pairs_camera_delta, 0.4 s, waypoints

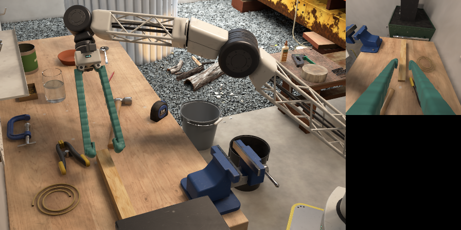R -209 100 1250, 21 97 -15, -94 16 -29, 57. Camera 1749, 2 -83 -55

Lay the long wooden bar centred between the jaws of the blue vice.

position x=+5 y=+58 z=+21 rotation rx=+0.1 ry=-2.1 rz=-1.4
